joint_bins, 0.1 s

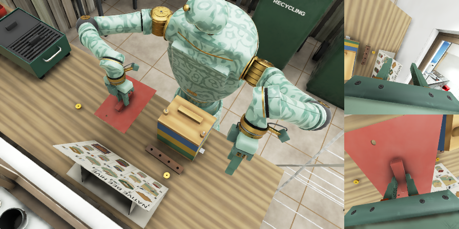R joints 104 49 -73 117 135 -115 -70, 473 -171 246, 10 19 -98, 4 98 19, 23. L joints 142 46 -85 84 -135 133 91, 559 303 490, 47 6 -88, 86 18 47, 50. Torso joints 227. Base. Camera 853 245 1175, -42 -21 -88, -55 83 7

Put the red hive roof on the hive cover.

129 117 132 128 129 127 118 0 128 128 128 128 128 128 128 115 128 128 128 128
